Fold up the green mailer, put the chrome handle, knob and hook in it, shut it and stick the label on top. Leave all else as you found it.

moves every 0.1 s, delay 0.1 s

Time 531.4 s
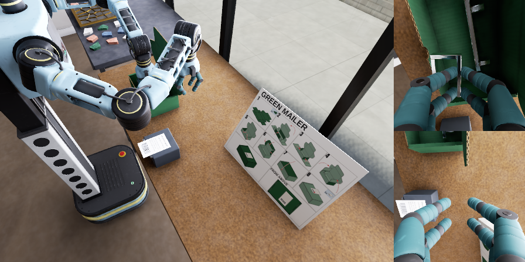C552 R496654422496600500590504544024t518480631i519520631m481520631r481479631e459615355 L448687454499600500595501531000t519507631i519491631m481491631r481507630e406606515

R528490553 L502552501500485499500
R507486560499500498500 L499543501500491498500
R493486553 L498532500
R491490534 L497524500
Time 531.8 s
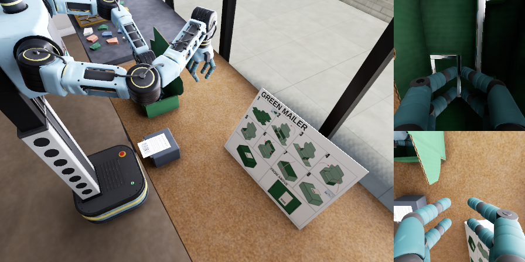C552 R505651439495600498590505544024t518480631i519520631m481520631r481479631e464612376 L450704455499600500589501546000t519507631i519491631m481491631r481507630e406616509

R494496515 L498515500
L498508499
hold
hold
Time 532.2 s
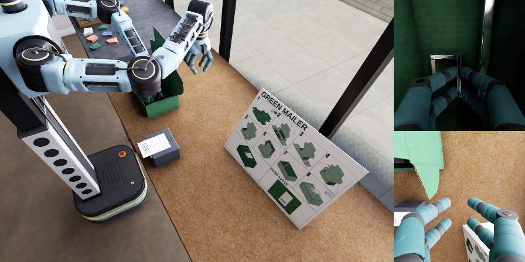C552 R503649445497600498590504544024t518480631i519520631m481520631r481479631e464611383 L449709455500600500588500547000t519507631i519491631m481491631r481507630e406620508

hold
hold
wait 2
R498498501
hold
